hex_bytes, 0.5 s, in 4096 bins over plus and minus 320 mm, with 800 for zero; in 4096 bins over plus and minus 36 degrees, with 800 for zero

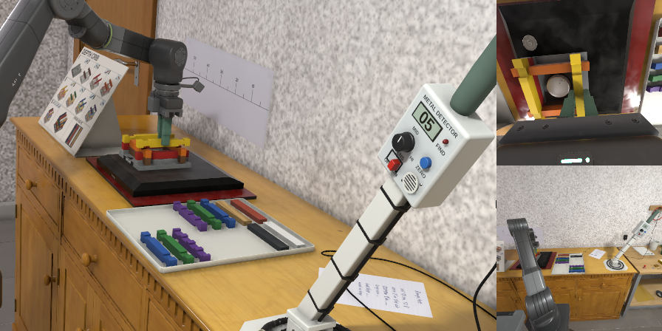R -180 442 1725, 0 100 0, 51 0 -86, 15. Base. Camera 559, 3 27 96, 99 -10 0

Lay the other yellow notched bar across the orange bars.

8037FC84E800800800EC6800800800
